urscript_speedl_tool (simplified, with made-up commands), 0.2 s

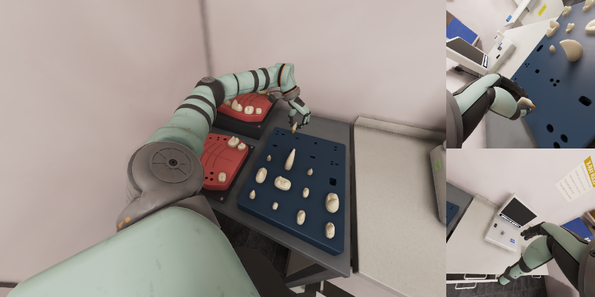R 434 -21 -19, 0 100 0, 85 0 52, 81, tips 13 -10 103, 18 89 104, 3 90 105. L 271 400 506, 0 100 1, -82 0 58, 11, tips 13 -26 104, 20 -51 105, 5 -49 105. Base. Head 58 44. Camera 468, -4 71 70, 100 6 0

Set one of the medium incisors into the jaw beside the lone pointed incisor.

right: speedl(in_tool([0.000, 0.000, 0.000, 0.00, 0.00, 0.00]), a=5)
right: rq_move(0)
right: set_thumb([0.000, 0.000, 0.000])
right: set_index([0.000, 0.000, 0.000])
right: set_middle([0.000, 0.000, 0.000])
left: speedl(in_tool([0.094, 0.131, -0.046, 0.01, -0.01, 0.73]), a=5)
left: rq_move(255)
left: set_thumb([-0.002, -0.013, -0.002])
left: set_index([0.000, 0.000, 0.000])
left: set_middle([0.000, 0.005, -0.002])
set_base([0.000, 0.000, 0.00])
set_head([0.00, 0.00])
